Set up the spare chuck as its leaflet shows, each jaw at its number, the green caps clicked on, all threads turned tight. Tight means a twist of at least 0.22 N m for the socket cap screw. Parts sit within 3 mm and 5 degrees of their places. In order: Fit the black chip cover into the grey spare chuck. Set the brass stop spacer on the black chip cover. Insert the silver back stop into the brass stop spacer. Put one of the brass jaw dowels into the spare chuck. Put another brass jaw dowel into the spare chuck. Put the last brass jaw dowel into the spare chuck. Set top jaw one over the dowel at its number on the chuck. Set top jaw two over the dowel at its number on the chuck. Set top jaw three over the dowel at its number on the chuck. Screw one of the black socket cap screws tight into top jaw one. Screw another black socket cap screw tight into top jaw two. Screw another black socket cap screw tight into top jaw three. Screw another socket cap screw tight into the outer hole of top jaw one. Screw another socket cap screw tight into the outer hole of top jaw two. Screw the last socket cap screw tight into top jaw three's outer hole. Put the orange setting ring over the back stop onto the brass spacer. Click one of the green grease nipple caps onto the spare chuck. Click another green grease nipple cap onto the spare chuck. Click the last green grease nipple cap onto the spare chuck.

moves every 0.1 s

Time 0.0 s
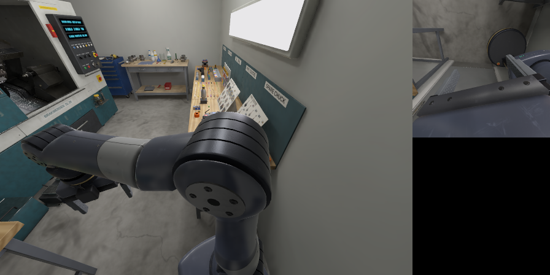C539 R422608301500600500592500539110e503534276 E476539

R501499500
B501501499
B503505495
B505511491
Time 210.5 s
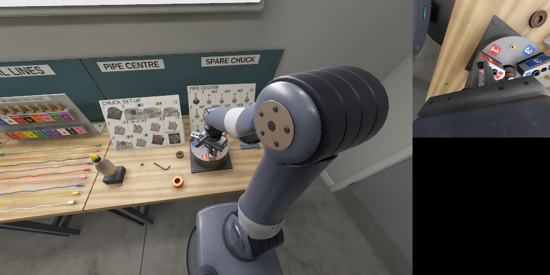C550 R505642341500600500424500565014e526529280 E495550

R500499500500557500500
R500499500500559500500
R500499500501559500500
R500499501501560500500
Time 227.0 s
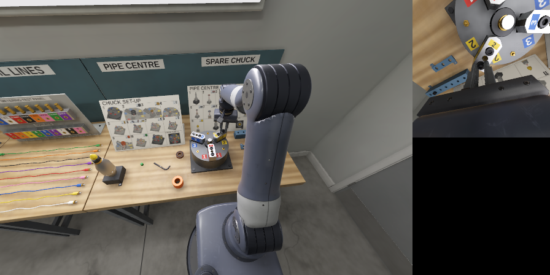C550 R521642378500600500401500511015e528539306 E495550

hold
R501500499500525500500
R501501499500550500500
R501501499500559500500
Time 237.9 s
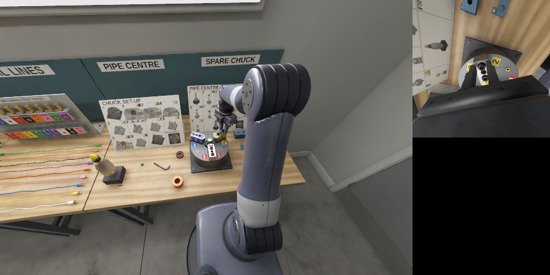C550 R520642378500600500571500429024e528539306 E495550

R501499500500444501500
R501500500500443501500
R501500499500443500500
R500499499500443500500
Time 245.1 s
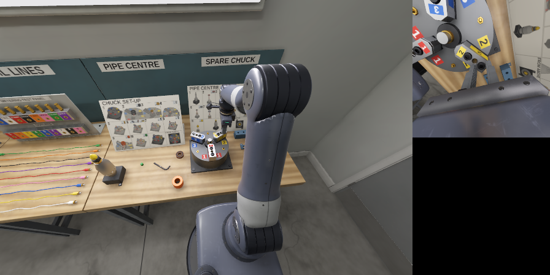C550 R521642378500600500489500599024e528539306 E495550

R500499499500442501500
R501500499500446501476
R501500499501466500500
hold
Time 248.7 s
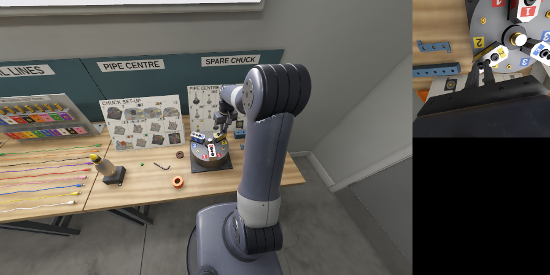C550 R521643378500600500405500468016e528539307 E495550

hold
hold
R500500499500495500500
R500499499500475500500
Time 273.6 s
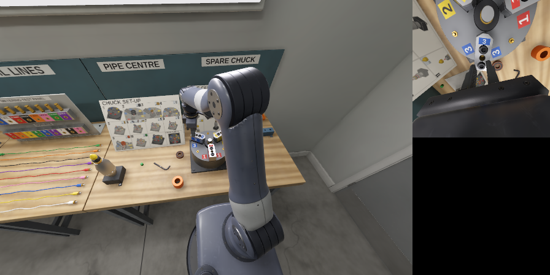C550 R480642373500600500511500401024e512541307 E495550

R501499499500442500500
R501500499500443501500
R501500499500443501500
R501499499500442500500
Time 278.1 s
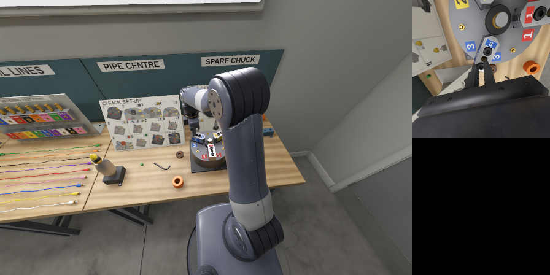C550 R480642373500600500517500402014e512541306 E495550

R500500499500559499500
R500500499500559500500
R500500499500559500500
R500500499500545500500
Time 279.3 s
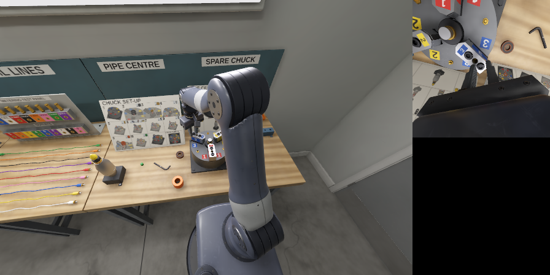C550 R480643373500600500422500438024e512541306 E495550

R501499500500487501500
R501499500500464501500
R501499499500448500500
R501498499500443500500
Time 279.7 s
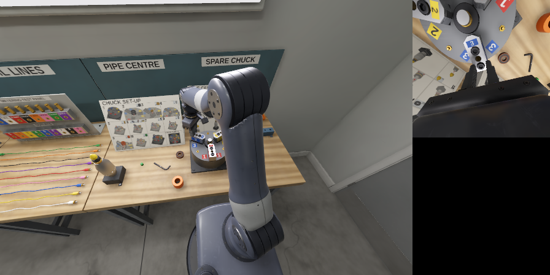C550 R480642373500600500467500406024e512541306 E495550

R501499499500442500500
R501499499500441500500
R501499499500442500500
R501499500500441501500
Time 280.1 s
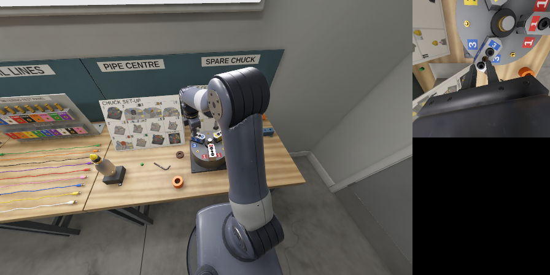C550 R480642373500600500552500414024e512541306 E495550

R501500500499442501500
R501500499500442500500
R501499499500441500500
R501499499500442500500
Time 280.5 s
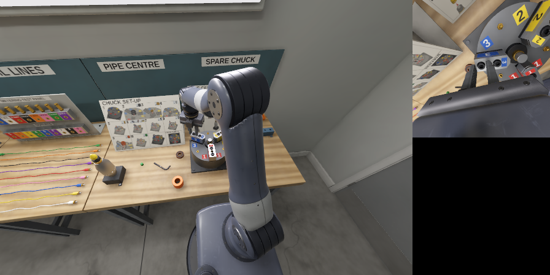C550 R480642373500600500599500484024e512541306 E495550

R501499500500442500500
R501500499500441500500
R501499499500441501500
R501499499500442501500
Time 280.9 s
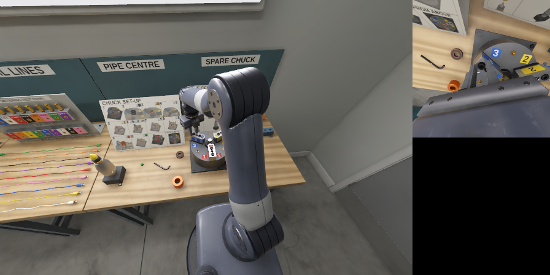C550 R480642373500600500575500566024e512541306 E495550

R501499499500443500500
R501500499500442500500
R501499500500441500500
R501499500500442500500
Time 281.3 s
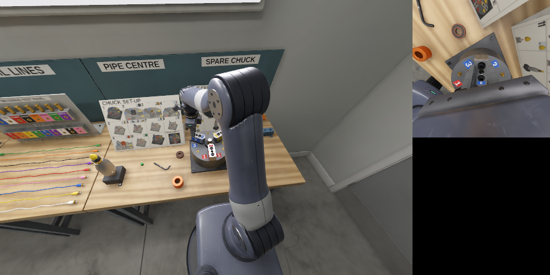C550 R480642373500600500498500600024e512541306 E495550

R501499499500441500500
R501500499500442500500
R501500499500443501500
R501499499500441501500
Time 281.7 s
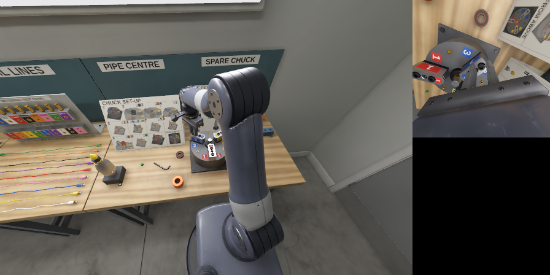C550 R480642373500600500422500563024e512541306 E495550

R501499500500455500476
R501499500500478500500
hold
hold
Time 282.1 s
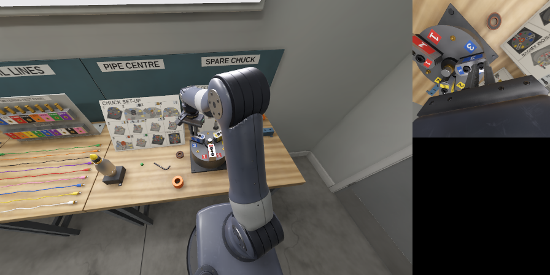C550 R480642373500600500407500536014e512541306 E495550

hold
hold
R500499499500513500500
R500499499500537500500
R500499499500553500500
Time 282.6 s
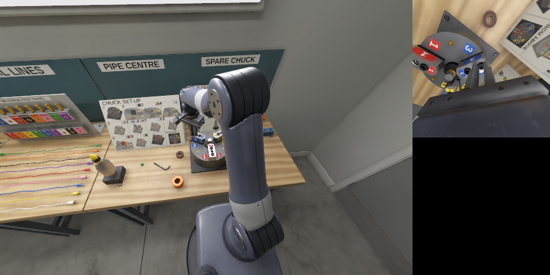C550 R480642373500600500419500559014e512541306 E495550

R500499499500557500500
R500499499500558499500
R500499499500558499500
R500499499500559500500
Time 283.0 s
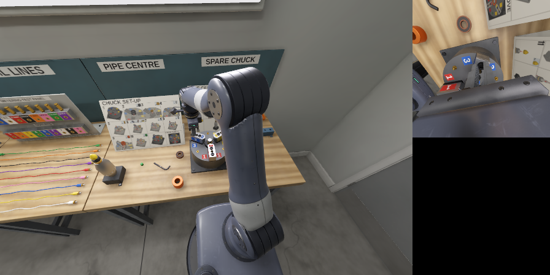C550 R480642373501600500481500598014e512541306 E495550

R500499499500558500500
R500499499500559500500
R500499499501558500500
R500499499501557500500
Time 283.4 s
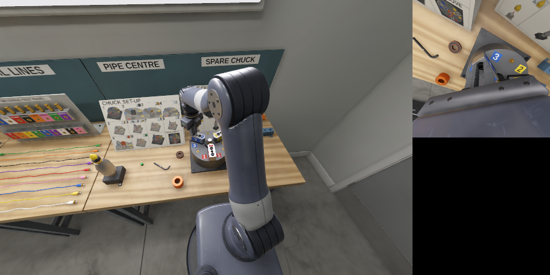C550 R480642373500600500571500570014e512541306 E495550

R500499499500558500500
R500499499500559500500
R500499499500558500500
R500499499500559500500
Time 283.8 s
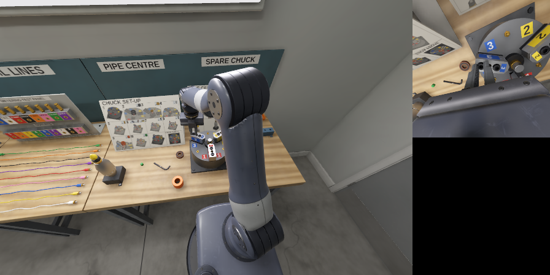C550 R480642373500600500599500490014e511541306 E495550

R500499499500557500500
R500499499500558500500
R500499499500558500500
R500499499500558500500
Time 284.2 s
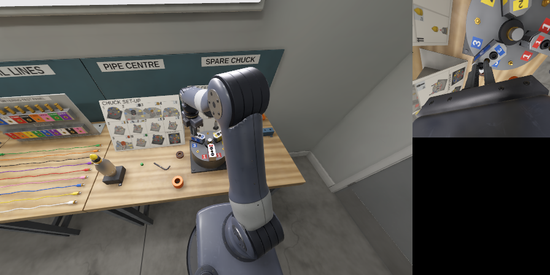C550 R480642373500600500557500418014e512541307 E495550

R500499499500558500500
R500499499500558500500
R500499499500558500500
R500499499500557499500
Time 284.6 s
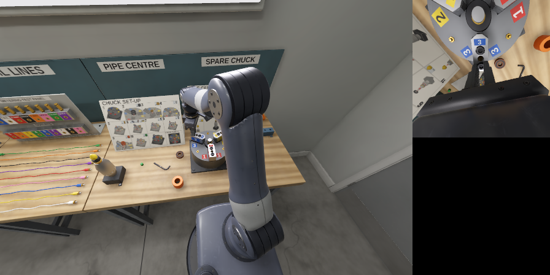C550 R480643373500600500474500404014e512541307 E495550

R500499499500558499500
R500499499500546500500
R500499499501521500500
hold
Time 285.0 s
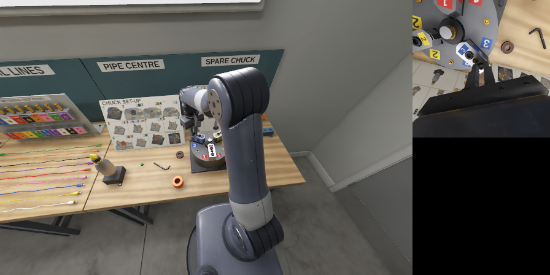C550 R480643373500600500422500437014e512541306 E495550

R500499499500501501500
hold
hold
R500499499500499500510
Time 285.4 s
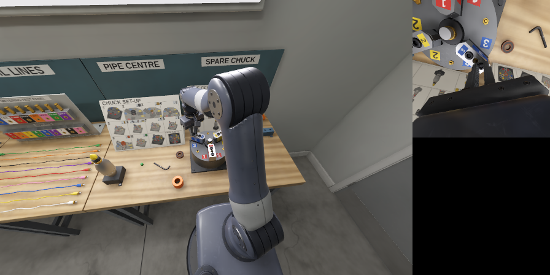C550 R480643373500600500421500438014e512541306 E495550

hold
hold
hold
R502500499500488500500
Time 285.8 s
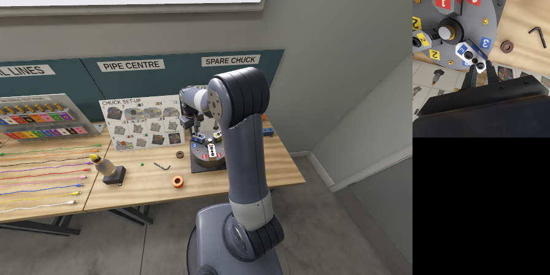C550 R480642373500600500422500438024e512541306 E495550

R501499499500465500500
R501499500500449501500
R501499500500445501500
R501499499500444500500
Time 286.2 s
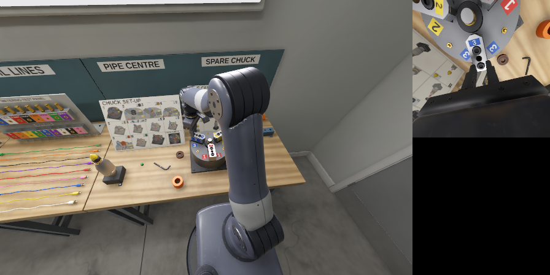C550 R480642373500600500475500403024e512541306 E495550

R501499499500444500500
R501499499500445501500
R501499499500445501500
R501499499500443500500
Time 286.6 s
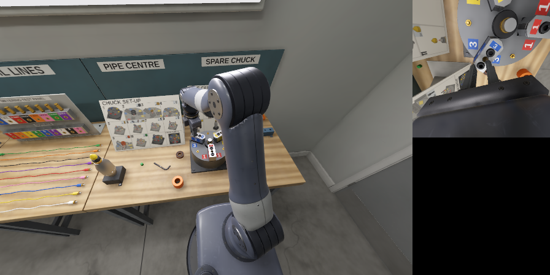C550 R480642373500600500555500417024e512541306 E495550

R501499500500444500500
R501499500500445500500
R501499499500445500500
R501499499500444500500
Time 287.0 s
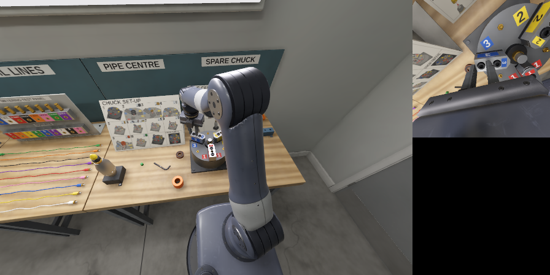C550 R480642373500600500599500486024e512541306 E495550

R501500499500444500500
R501500499500444501500
R501499499500445501500
R501499500500445500500
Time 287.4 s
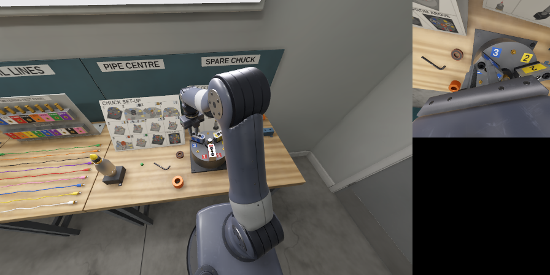C550 R480642373500600500577500564024e512541306 E495550

R501500500500444500500
R500500499500444500500
R501499499500444500500
R501499499500456500476
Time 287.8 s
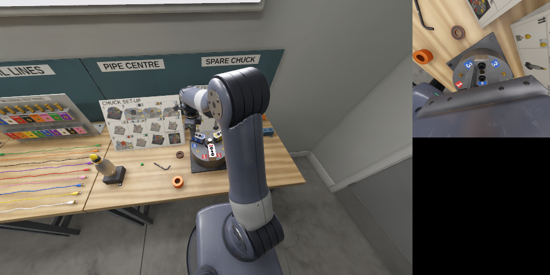C550 R480642373500600500504500600024e512541306 E495550

R501499500500479500500
hold
hold
hold
hold
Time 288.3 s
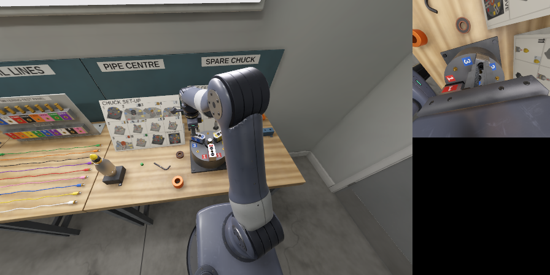C550 R480642373500600500485500599014e512541306 E495550

R501500499500513500500
R501500499500535500500
R501500499500550500500
R501500499500555500500
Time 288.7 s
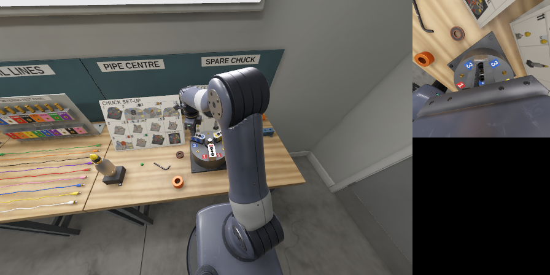C550 R480642373500600500529500596014e512541306 E495550

R501500499500556500500
R501500499500556500500
R501500499500555499500
R501500499500555499500
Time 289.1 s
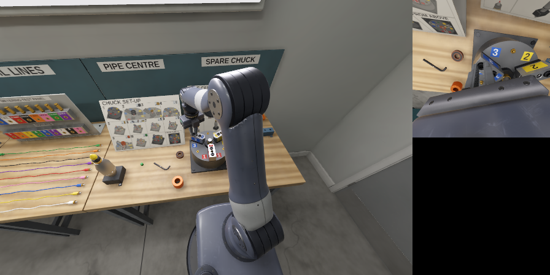C550 R480642373500600500590500543014e512541307 E495550

R501500499500556500500
R500500498500557500500
R500500498500556500500
R500500498500556500500
